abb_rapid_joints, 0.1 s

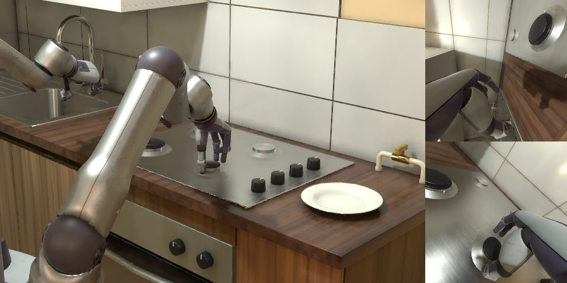R joints -24 41 98 -71 24 67, 628 -25 21, 2 0 -100, 98 21 2, 77, tips 17 5 137, 27 98 138, 6 99 138, -11 30 88. L joints 7 9 122 -126 34 66, 553 411 152, 25 69 -67, -96 24 -11, 42, tips 16 -7 137, 26 -94 138, 6 -36 98, -11 -31 88. Camera -714 -1162 654, 73 61 -31, 65 -76 0
T_ROB_R: MoveAbsJ [-23.6,41.4,98.2,-70.6,23.6,67.0], vmax, fine, tool0;
T_ROB_R: g_MoveTo 77.2;
T_ROB_R: Set_thumb [16.6,4.9,136.9];
T_ROB_R: Set_index [26.8,98.5,137.8];
T_ROB_R: Set_middle [5.5,98.7,137.6];
T_ROB_R: Set_ring [-10.9,30.4,88.3];
T_ROB_L: MoveAbsJ [6.6,9.4,122.2,-126.2,34.0,66.1], vmax, fine, tool0;
T_ROB_L: g_MoveTo 41.7;
T_ROB_L: Set_thumb [16.2,-6.9,136.7];
T_ROB_L: Set_index [26.4,-94.3,138.1];
T_ROB_L: Set_middle [5.5,-36.0,97.9];
T_ROB_L: Set_ring [-10.9,-30.6,88.2];

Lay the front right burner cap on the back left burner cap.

T_ROB_R: MoveAbsJ [-23.0,41.6,99.1,-73.3,23.0,69.7], vmax, fine, tool0;
T_ROB_R: g_MoveTo 77.7;
T_ROB_R: Set_thumb [16.8,4.5,136.9];
T_ROB_R: Set_index [26.8,98.7,137.8];
T_ROB_R: Set_middle [5.5,98.9,137.7];
T_ROB_R: Set_ring [-10.9,30.4,88.5];
T_ROB_L: g_MoveTo 41.2;
T_ROB_L: Set_thumb [16.2,-6.4,136.7];
T_ROB_L: Set_index [26.9,-94.4,138.1];
T_ROB_L: Set_middle [5.5,-36.0,97.7];
T_ROB_L: Set_ring [-10.9,-30.8,87.6];
